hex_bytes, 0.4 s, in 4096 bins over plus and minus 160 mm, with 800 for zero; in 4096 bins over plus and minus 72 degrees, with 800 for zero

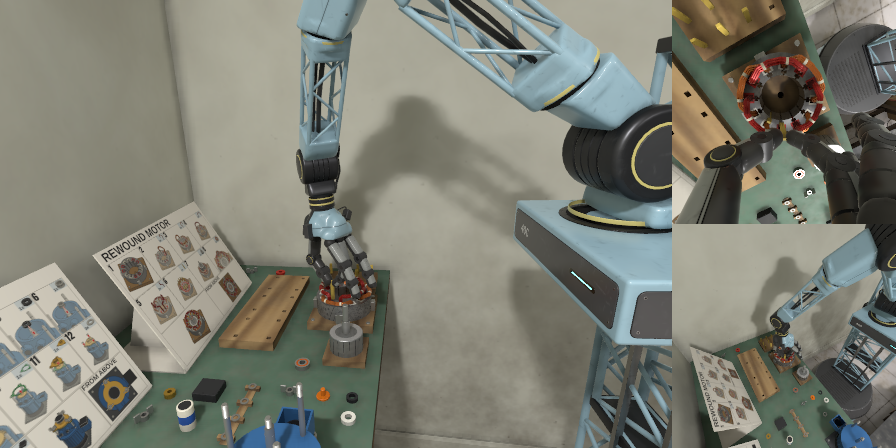R -26 412 877, 8 100 -5, 76 -10 -64, 2, tips 0 -13 175, 30 97 176, 0 12 177, -30 95 176. Base. Camera 1292, -1 30 95, 100 4 0

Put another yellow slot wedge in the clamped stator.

7FD7F8884800800800FFF800800800800800800800800800800800800800800800
